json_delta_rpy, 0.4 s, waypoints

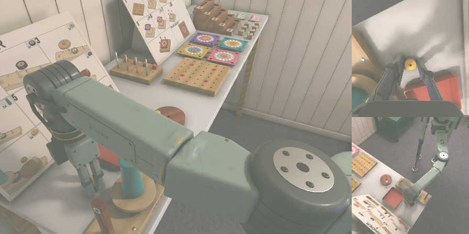R 904 -92 22, 0 0 -100, 73 -68 0, 34. Camera 693 228 485, 4 -76 -64, -100 -6 1

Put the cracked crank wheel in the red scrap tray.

{"arm": {"position": {"x": 0.1, "y": -0.5, "z": 1.7}, "grip": 0.30}}
